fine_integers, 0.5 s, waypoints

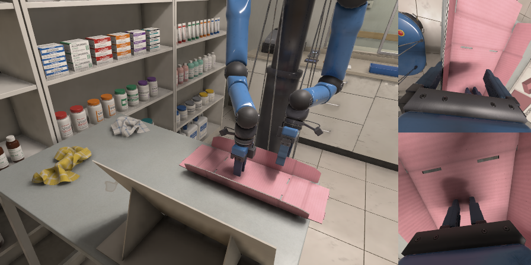R 481 25 835, 0 0 -100, -100 1 0, 25. L 403 159 893, 35 0 -94, 94 0 35, 94. Base. Camera 1242 257 1439, -76 -41 -50, -50 87 4
48083,2499,83484,-22096,22293,-51,2477,40316,15947,89289,20316,20243,3645,9400,0,0,0

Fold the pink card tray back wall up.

47864,2368,82466,-22228,22253,-12,2500,42699,15935,88078,21884,21967,676,9397,8,-3,0
